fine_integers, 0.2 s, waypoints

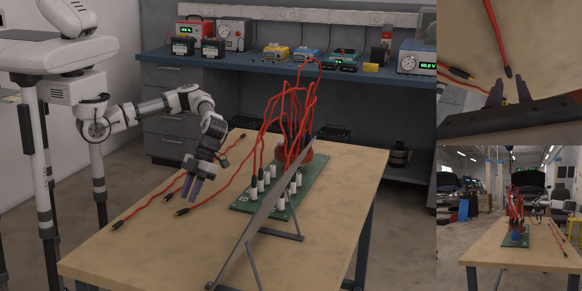R 681 -137 873, -19 -45 -87, 92 -38 -1, 27. Base. Camera 1331 -1377 1566, -38 86 -35, 91 41 0
68117,-13668,87300,23248,15548,-6153,2706,0,0,0

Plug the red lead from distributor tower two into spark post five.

67794,-14290,86149,23257,15541,-6153,2706,-3,-3,-1
